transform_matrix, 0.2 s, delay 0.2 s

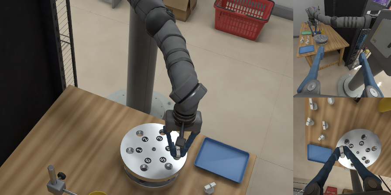R 694 -479 167, 4 -2 -100, -66 -75 -2, 10. L 355 126 389, -11 -95 -28, -99 11 -1, 124. Camera 1102 -1046 1145, -48 48 -74, 66 75 6
right matrix: 0.753 -0.657 0.041 0.694 -0.657 -0.754 -0.015 -0.479 0.041 -0.016 -0.999 0.167; gripper: 0.010
left matrix: -0.041 -0.994 -0.106 0.355 -0.280 0.113 -0.953 0.126 0.959 -0.009 -0.283 0.389; gripper: 0.124

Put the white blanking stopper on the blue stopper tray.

right matrix: 0.753 -0.657 0.035 0.707 -0.657 -0.754 -0.014 -0.376 0.036 -0.012 -0.999 0.170; gripper: 0.000
